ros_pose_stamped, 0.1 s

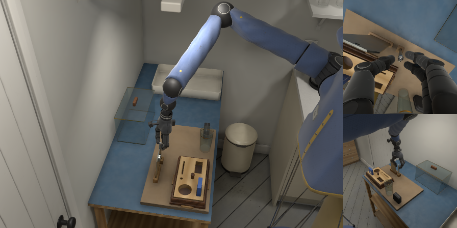R 816 -94 165, 10 4 -99, 40 -92 0, 23, tips 0 -24 177, 15 22 178, -15 22 178. Base. Camera 577 1145 1463, 12 -75 -66, -99 -17 2
pose: {position: {x: 0.8157, y: -0.0938, z: 0.1648}, orientation: {x: -0.978, y: -0.203, z: -0.052, w: 0.012}}
gripper: {position: 0.0232}
thumb: {thumb_x: 0.0000, thumb_y: -0.0237, thumb_z: 0.1767}
index: {index_x: 0.0152, index_y: 0.0222, index_z: 0.1783}
middle: {middle_x: -0.0152, middle_y: 0.0219, middle_z: 0.1780}
base: {forward: 0.0000, left: 0.0000, turn_left: 0.000}

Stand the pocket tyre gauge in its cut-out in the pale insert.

pose: {position: {x: 0.8158, y: -0.0927, z: 0.1549}, orientation: {x: -0.978, y: -0.203, z: -0.054, w: 0.012}}
gripper: {position: 0.0238}
thumb: {thumb_x: 0.0000, thumb_y: -0.0237, thumb_z: 0.1766}
index: {index_x: 0.0152, index_y: 0.0225, index_z: 0.1784}
middle: {middle_x: -0.0152, middle_y: 0.0222, middle_z: 0.1782}
